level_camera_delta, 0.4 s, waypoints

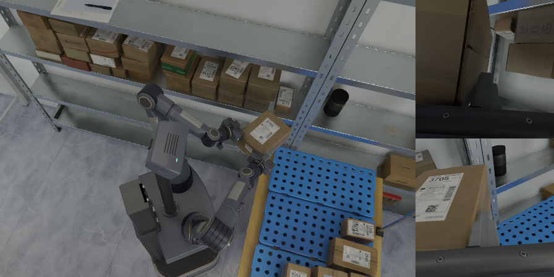R 318 1336 677, 59 34 73, 76 7 -65, 0. L 217 1334 816, 79 35 51, -56 6 83, 0. Base. Camera 2583, 2 87 49, 100 -2 0

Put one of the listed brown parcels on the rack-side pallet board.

R481495516501494500501 L507496482500507498501 B524475427
